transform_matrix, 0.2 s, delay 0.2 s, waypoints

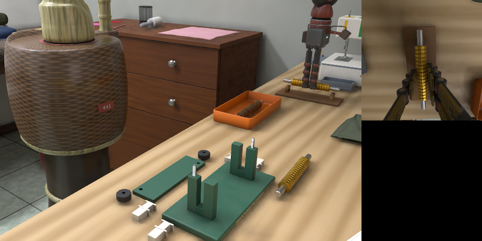R 633 535 58, -1 -1 -100, 10 -100 1, 23. Camera 1055 -620 383, -61 70 -38, 75 66 1
matrix: 0.995 0.099 -0.005 0.633 0.099 -0.995 -0.006 0.535 -0.006 0.006 -1.000 0.058; gripper: 0.023

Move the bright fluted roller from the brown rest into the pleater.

matrix: 0.996 -0.093 -0.003 0.642 -0.093 -0.996 -0.001 0.464 -0.003 0.001 -1.000 0.118; gripper: 0.014
